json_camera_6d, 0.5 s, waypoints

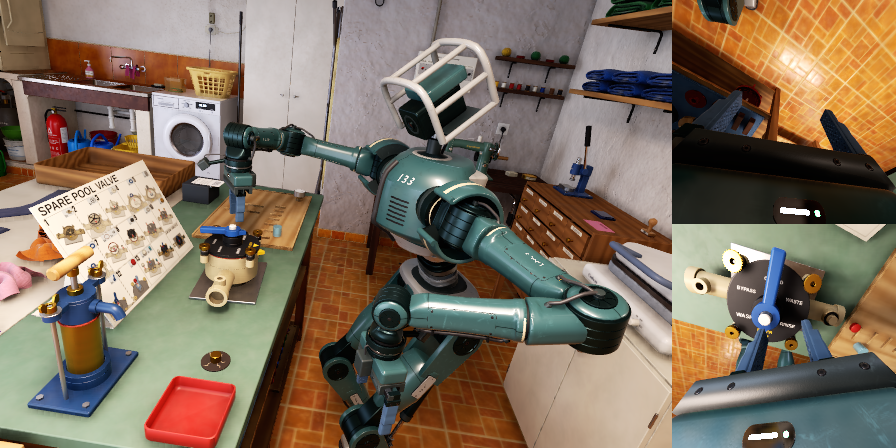R -268 -29 1093, -12 92 38, -47 -39 79, 48. L 69 330 758, -12 92 38, 27 40 -88, 110. Base. Camera 1437, 12 -92 -38
{"right": {"position": [-0.268, -0.029, 1.093], "rotation": [-0.875, 0.082, -0.478, -0.469, -0.395, 0.790], "gripper": 0.048}, "left": {"position": [0.069, 0.330, 0.758], "rotation": [0.956, 0.002, 0.294, 0.268, 0.403, -0.875], "gripper": 0.110}, "base": [0.000, 0.000, 0.000]}

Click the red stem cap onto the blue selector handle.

{"right": {"position": [-0.259, -0.044, 1.246], "rotation": [-0.562, 0.257, -0.786, -0.818, -0.313, 0.482], "gripper": 0.042}, "left": {"position": [0.069, 0.329, 0.759], "rotation": [0.956, 0.003, 0.294, 0.268, 0.402, -0.875], "gripper": 0.110}, "base": [0.000, 0.000, 0.000]}
